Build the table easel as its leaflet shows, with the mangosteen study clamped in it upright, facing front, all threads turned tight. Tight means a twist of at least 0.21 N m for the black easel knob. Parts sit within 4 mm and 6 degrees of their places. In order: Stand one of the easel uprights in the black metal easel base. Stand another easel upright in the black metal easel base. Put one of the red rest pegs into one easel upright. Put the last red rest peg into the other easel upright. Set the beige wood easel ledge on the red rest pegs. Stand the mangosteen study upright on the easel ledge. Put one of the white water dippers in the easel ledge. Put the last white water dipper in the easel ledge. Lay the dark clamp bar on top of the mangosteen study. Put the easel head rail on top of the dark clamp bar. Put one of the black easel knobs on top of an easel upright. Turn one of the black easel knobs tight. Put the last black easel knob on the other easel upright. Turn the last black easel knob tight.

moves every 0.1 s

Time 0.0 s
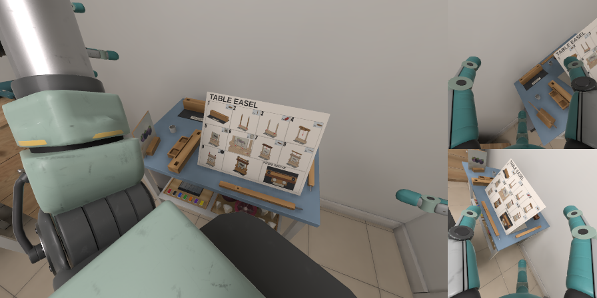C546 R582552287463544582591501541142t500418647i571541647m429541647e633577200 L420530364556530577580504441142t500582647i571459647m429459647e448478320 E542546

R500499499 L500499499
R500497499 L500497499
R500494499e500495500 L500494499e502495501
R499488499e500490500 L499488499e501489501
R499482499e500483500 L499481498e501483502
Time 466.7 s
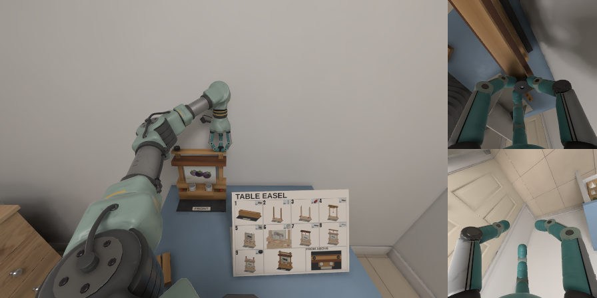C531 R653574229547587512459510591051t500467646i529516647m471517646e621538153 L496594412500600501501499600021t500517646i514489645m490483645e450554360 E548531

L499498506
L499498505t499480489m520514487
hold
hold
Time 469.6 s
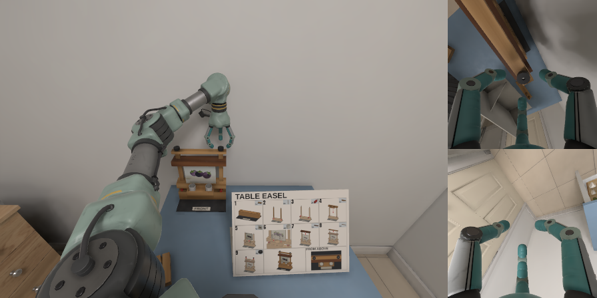C531 R653574229547588511459510591051t500467646i529516647m471517646e621538153 L495586410502600507502493600067t500542647i535479647m464479647e447551360 E548531

L490488459515500497500
L489494452518500496500
L488496447519500495500
L488496444520500495500
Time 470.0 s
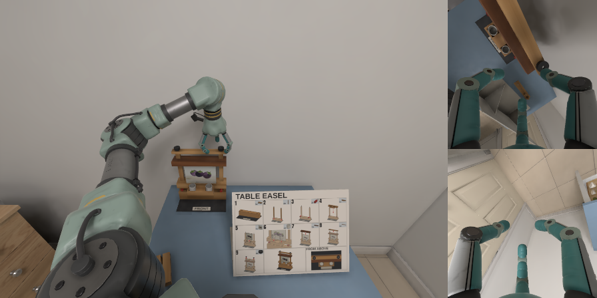C531 R653574229547587512459510591051t500467646i529516647m471517646e621538153 L492584395506596528501472596070t500543647i537479647m463478647e430553354 E548531

L487495442521500495500
L489496448519500496500
L491496457515500496500
L494497473509500497500
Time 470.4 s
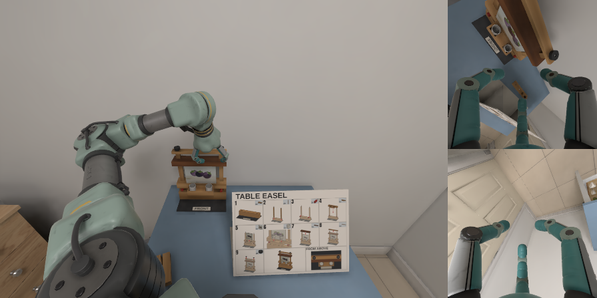C531 R653574229547587512459510591051t500467646i529516647m471517646e622538154 L488583379510587548499452587070t500543647i537479647m463478647e417554347 E548531

L497498486
hold
hold
hold
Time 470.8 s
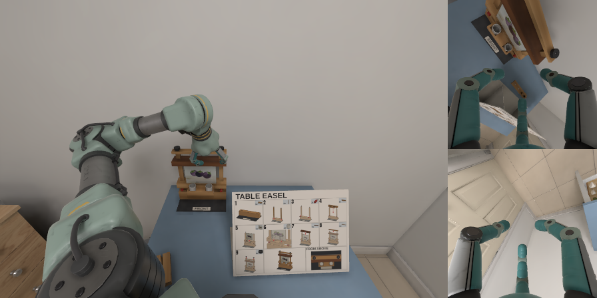C531 R653574229547588511459510591051t500467646i529516647m471517646e621538154 L488583377511586550498450587070t500543647i537479647m463478647e415554346 E548531

hold
L499505500501500500500t500498500i498501500m502501500
L500514501502501500500t500489500i491506500m509506500
L501529503504501499500t500488500i490506500m510506500
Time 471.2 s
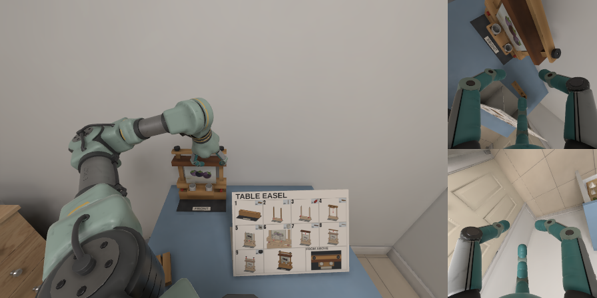C531 R653574229547587512459510591051t500467646i529516647m471517646e621538154 L488586377511585551499449586060t500537647i533481647m467481647e414555346 E548531

L501541504506502499500t500488500i489506500m510506500
L501552505508502498500t500488500i489506500m511506500
L502558505508503498500t500488500i489506500m510506500
L502560505508503497500t500488500i489506500m511506500
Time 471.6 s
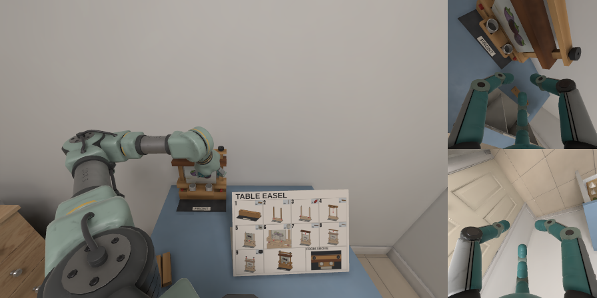C531 R653574229547587512459510591051t500467646i529516647m471517646e622538154 L489603380514581558500442581031t500522647i520488647m479488647e411557343 E548531

L503561506508503497500t500499499i498502499m503502499
L503561506509503497500t500494497i491505496m509505496
L503561506509503498500t500497500i497502500m503502500
L502562505509503498500t500497501
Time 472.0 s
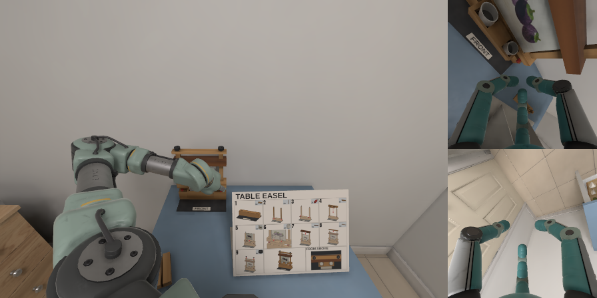C531 R653574229547587512459510591051t500467646i529516647m471517646e622538154 L490624382517574565501434575016t500516646i513492646m486492645e412561344 E548531

L502561506509502498500t500499502i500500502m501501502
L503557507508502497500t500496498i494504497m506503497
L504551510508503497500t500487494i484509491m516509491e522520512
L505542513508503498500t500500501i500500501m500500501
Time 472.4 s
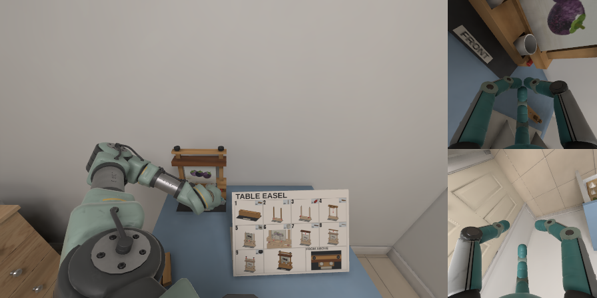C531 R653574229547587512459510591051t500467646i529516647m471517646e621538154 L492644386521567571501427569000t500509643i506497643m493496642e418568347 E548531

L506534516508503498500t500503502i505497503m496498503
L507527518507502498500t500506503
L506522518506502498500
L505516515505501499500
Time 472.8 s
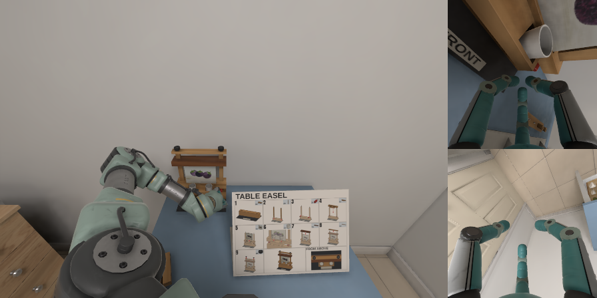C531 R653574229547587512459510591051t500467646i529516647m471517646e621538153 L494654392524561576501422562014t500515647i513493647m487493646e424573350 E548531

L503510510504501499500
L502505505
hold
hold
